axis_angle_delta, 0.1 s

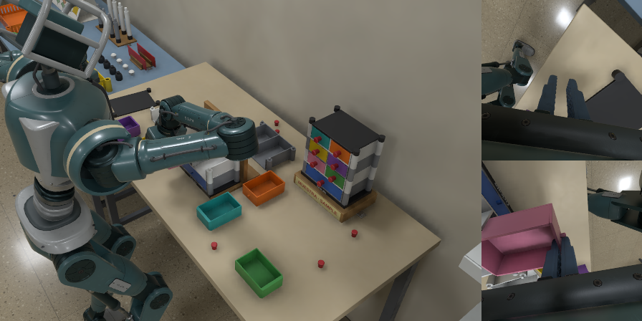R 277 -40 121, -11 30 -95, -99 2 13, 2. L 233 428 61, -1 0 -100, 93 37 -1, 16. Base. Camera -220 -1079 1088, 46 59 -66, 80 -60 2

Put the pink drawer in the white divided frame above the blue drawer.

right position: 2.9 -0.1 -1.1; rotation: 0.04 -1.00 0.00 3.2; gripper: 0.0
left position: 0.0 0.0 0.0
base: 0.0 0.0 0.0
